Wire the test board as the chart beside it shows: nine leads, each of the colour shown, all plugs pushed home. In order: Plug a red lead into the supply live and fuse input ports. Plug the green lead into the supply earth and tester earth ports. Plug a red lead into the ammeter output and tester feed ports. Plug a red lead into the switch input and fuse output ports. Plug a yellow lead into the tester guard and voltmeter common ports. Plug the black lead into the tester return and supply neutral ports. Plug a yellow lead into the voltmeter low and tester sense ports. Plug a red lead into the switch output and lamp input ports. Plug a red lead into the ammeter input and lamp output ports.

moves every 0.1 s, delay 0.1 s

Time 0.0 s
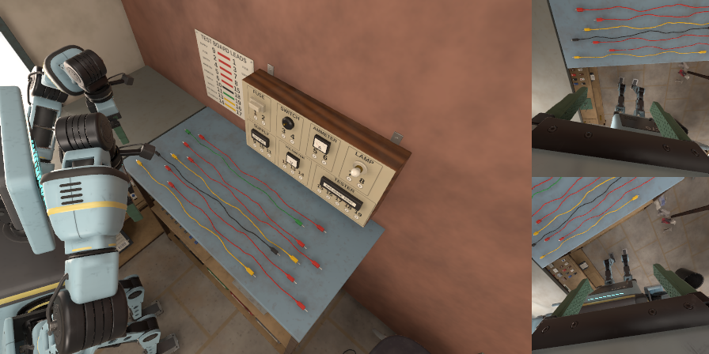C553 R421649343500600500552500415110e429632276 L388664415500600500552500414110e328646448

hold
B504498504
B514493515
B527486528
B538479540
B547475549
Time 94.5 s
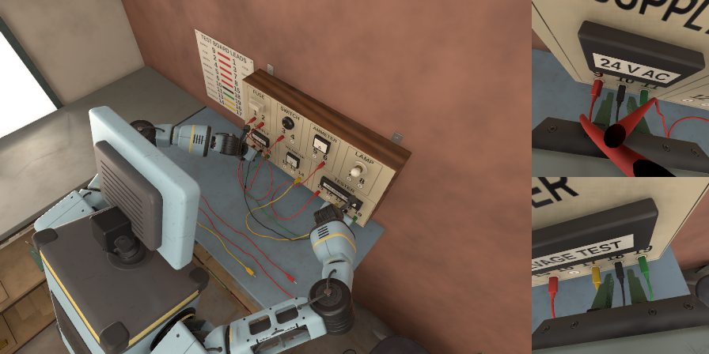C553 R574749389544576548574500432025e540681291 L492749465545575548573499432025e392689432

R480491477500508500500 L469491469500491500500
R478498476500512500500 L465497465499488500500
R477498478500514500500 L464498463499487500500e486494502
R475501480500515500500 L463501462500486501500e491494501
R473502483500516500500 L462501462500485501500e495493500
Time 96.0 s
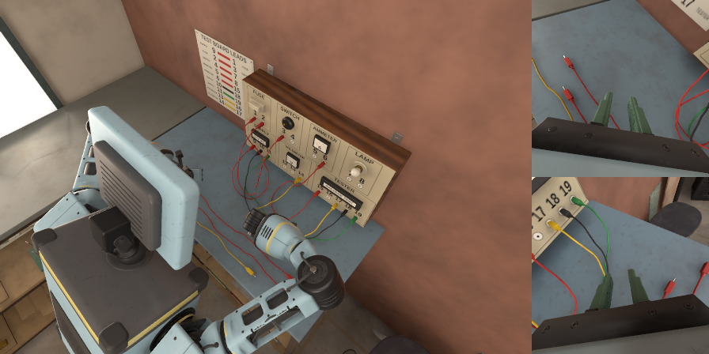C553 R528751361566575502503501400028e533674303 L423749438500575566600499502028e359685435

R468505487500516500500 L449506523500485500500e454509490
R467506486499516501500 L448507522500485501500e456511487
R467504487500516501500e483496523 L449505522500485501500e456509485
R467505488500516500500e481494524 L449506522500486500500
R467507487499516500500e481496523 L449507521500486500500
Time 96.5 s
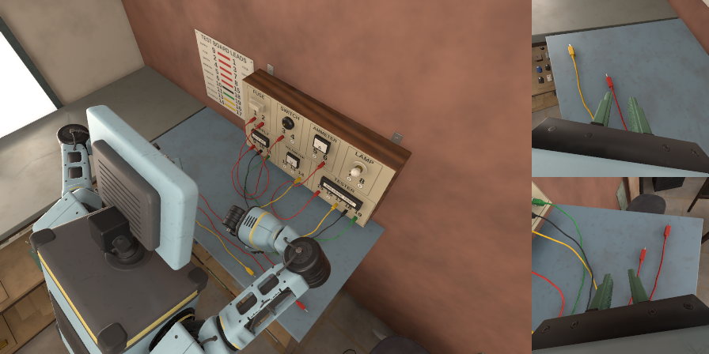C553 R510753353563576482473500404028e526675315 L395752450481575563596500530028e334690428

R468503488500516500500e481495520 L449505522501485500500
R468505487500516500500e484502518 L449506522500485500500
R468506487500515501500e488507515 L450506521500485500500
R471508488500514501500 L454508519500486501500
R475509490500513500500 L460510517500488501500
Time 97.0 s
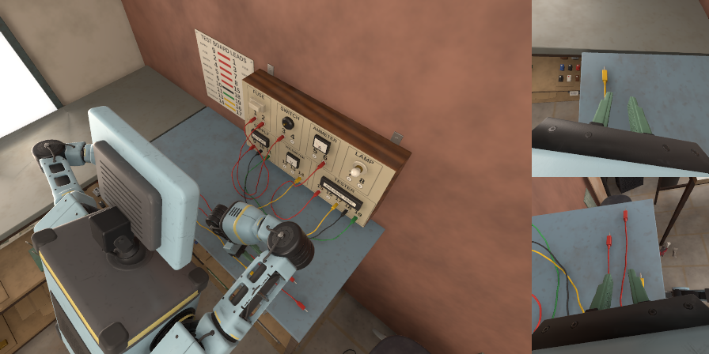C553 R494756347556575466448500415028e517676326 L370755461466576556585500553028e314697416

R482511493500511500500 L470511513501490500500
R488512496500508500500 L480512508501492500500
R494511498500505500500 L489511504500495500500
R499508499500503500500 L497508501500497500500
L500504500
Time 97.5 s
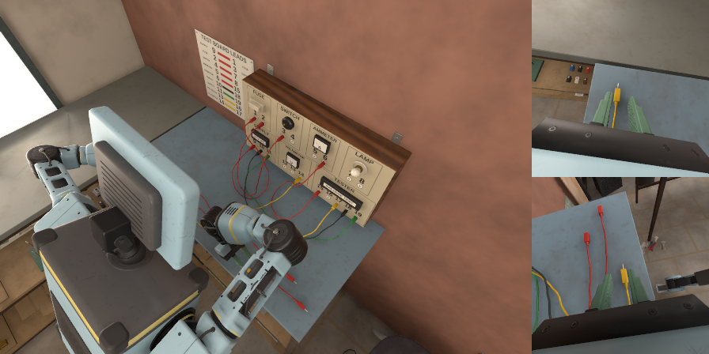C553 R485762343550575456433501426028e514682330 L355762468456575549574500567028e310699412

hold
R500500500
hold
R500501500 L500501500
R501505498500500501500 L497505502
R502510496 L494509505499500500500
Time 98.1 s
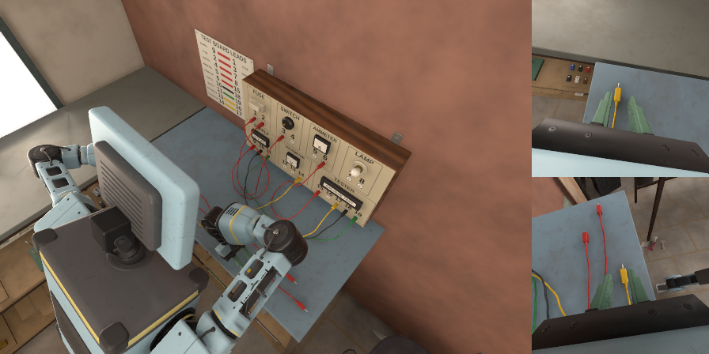C553 R485763343549575456433501426028e514682330 L355763468456575549574500567028e310699413

R503516495501500501500 L492514507
R503519494501500502500 L491518507498500499500
R502517496 L493517505
R500513498 L496514503
R500509500 L499510501
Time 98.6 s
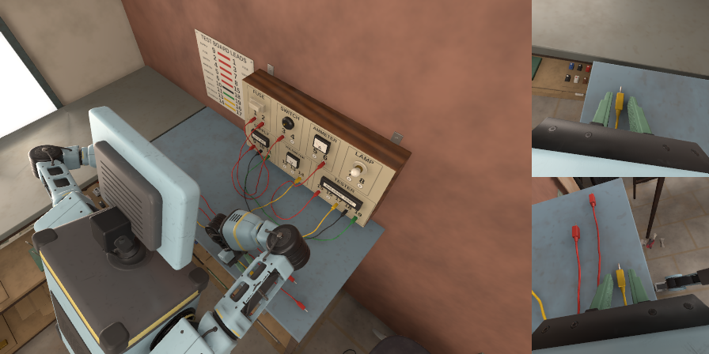C553 R486770340547577457433500426028e516687329 L351770471456577547574501568028e310700413

R500506500 L500507500
hold
hold
hold
R500503500500500500472 L500503500499500500472
hold
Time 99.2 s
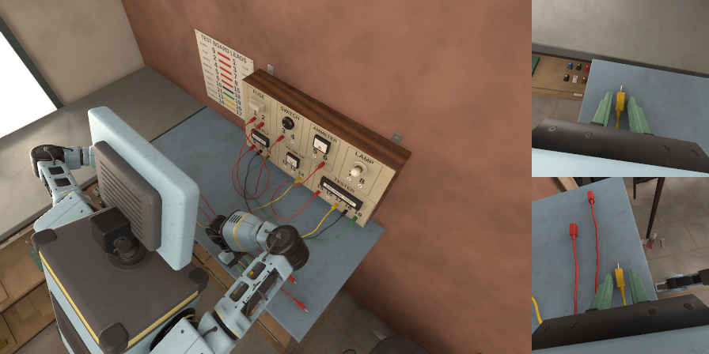C553 R486772340547577456433499426028e516689330 L351773471456576548574500568028e311700414

hold
hold
hold
hold
hold
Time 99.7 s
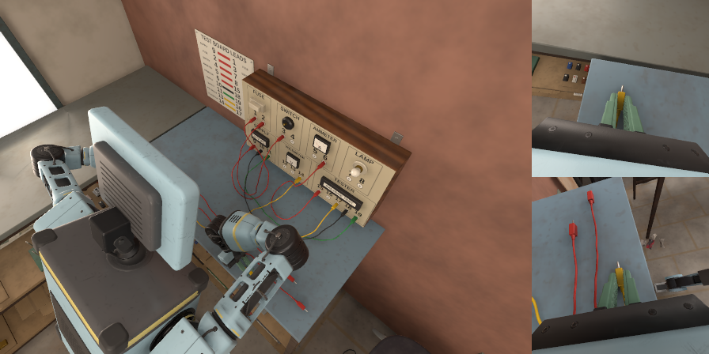C553 R486772340547576456433499426012e516689330 L351773471457576548574500567012e311700414

hold
R501500501 L500499499
R500496502 L501493498499501500500
R499490503501499500500 L505482496500502499500
R498484503500497500500 L509473493500503499500
R501482504500496500500 L515465491500505499500
R504483507500494500500 L520461489500507499500
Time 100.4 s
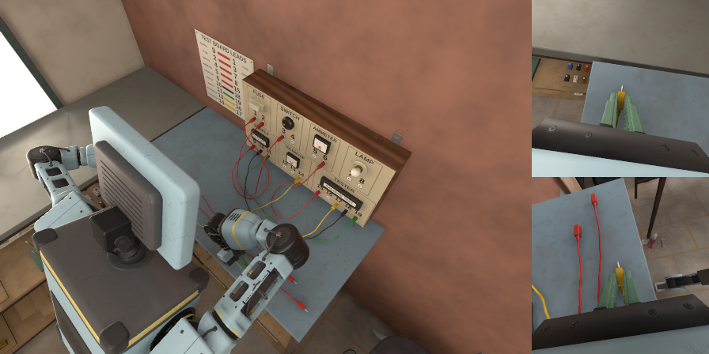C553 R486768341548577458434500425012e516686330 L353766469459577549576500565012e309700412

R510486508500492500500 L525459488500508499500
R515489509500491499500 L528458487500509498500
R519492510500490500500e502486494 L529457486500510498500
R521494511500488500500e505489492 L529457486500510498500
R521494511500488500500e505491492 L529458487500510498500
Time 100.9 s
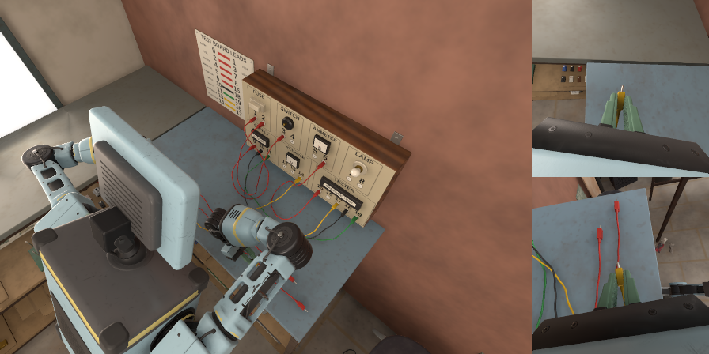C553 R491762345553577464445500417012e517679327 L365745463468578554584497554012e309698412

R520494510500488500500e506491491 L530461486500510498500
R520493511500488499500e506492491 L533468484500511498500
R521494511500489499500 L536476483500510498500
R521494511500489500500 L540489481500510498500
R521494511500488500500 L543501479500510498500
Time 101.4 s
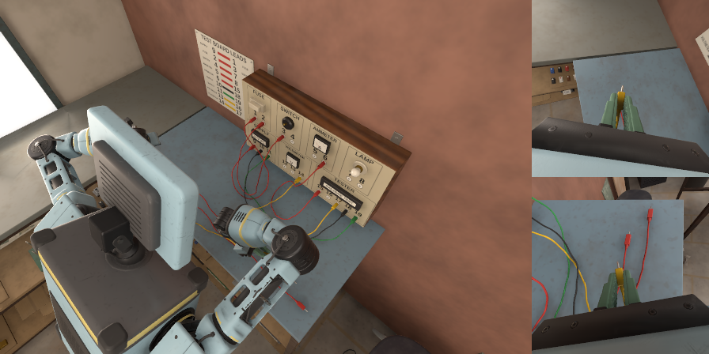C553 R503758352561576478466500406012e520675322 L384723454484579560594493534012e317691418

R520494511501488500500e504496494 L545509478500510498500e532485518
R520494511501488500500e507493488 L547513477500510498500
R520493510500488500500e508492486 L547514476500511498500
R520493510500489500500e507494487 L548514476500511498500
R520495511500489500500e507494487 L547515476500511498500
